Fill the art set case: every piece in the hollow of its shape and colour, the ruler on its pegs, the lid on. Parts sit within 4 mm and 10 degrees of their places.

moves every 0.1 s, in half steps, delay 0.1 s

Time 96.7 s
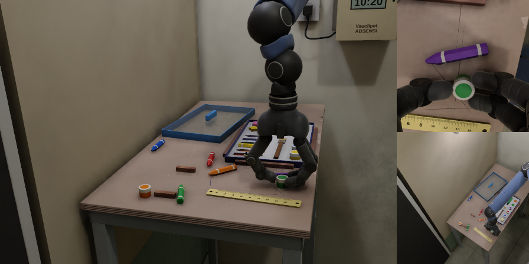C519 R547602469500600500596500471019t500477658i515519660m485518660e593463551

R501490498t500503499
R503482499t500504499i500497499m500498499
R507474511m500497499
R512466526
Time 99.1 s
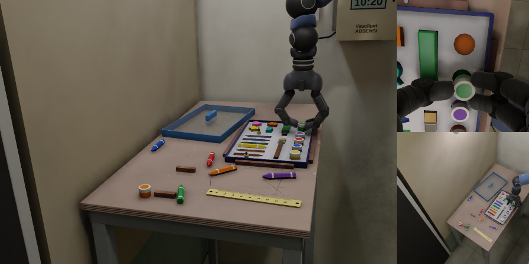C519 R577597552500600500595500470017t500478658i515518660m485518660e665450571

hold
hold
R500500500
R499502502501500498500
R499504502
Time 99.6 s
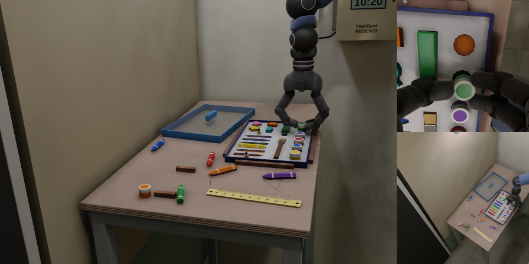C519 R577598552501600500595499470017t500478658i515518660m485518660e664450571

R497504501
R500502500
R501502498
R502502497500500500500
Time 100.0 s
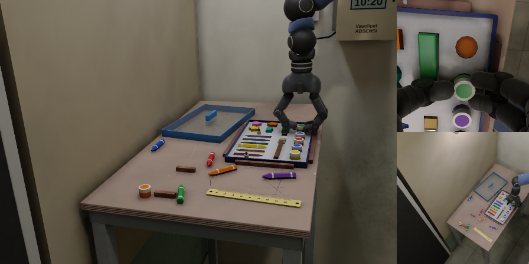C519 R577600553501600500595499470017t500478658i515518660m485518660e663450571

R502502497t500503499m500497498
Rt500501500i500499500m500499500
R501500498t500499500i500501500m500501500
Rt500498500i500502500m500502500
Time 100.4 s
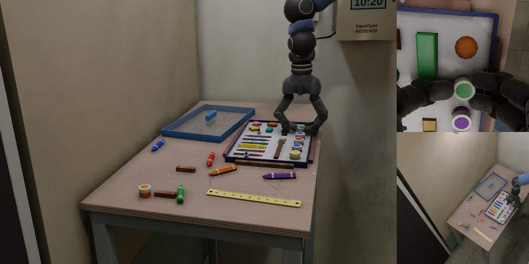C519 R577601553501600500595499470018t500478659i515519661m485519661e662451571

Rt500497500i500504500m500504500
Rt500497500
hold
Rt500498500
